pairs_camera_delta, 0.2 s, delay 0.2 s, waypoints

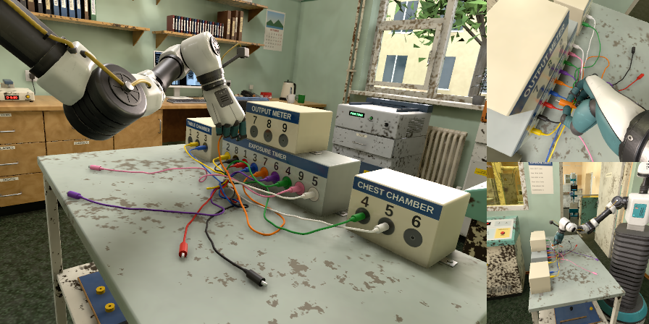R -27 -67 863, 0 66 75, 54 64 -55, 1, tips 18 35 106, 19 57 108, 7 45 63, -10 42 56, -22 41 51. Base. Camera 1109, 8 -96 -27

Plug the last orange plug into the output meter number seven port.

position x=+18 y=+1 z=+17 rotation rx=-0.1 ry=+0.4 rz=+0.3 grip=-1 thumb thumb_x=+3 thumb_y=+23 thumb_z=-16 index index_x=+5 index_y=-23 index_z=-18 middle middle_x=+0 middle_y=+0 middle_z=+0 ring ring_x=+0 ring_y=+0 ring_z=+0 little little_x=+1 little_y=+0 little_z=+0 | base forward=+1 left=+0 turn_left=+0.0
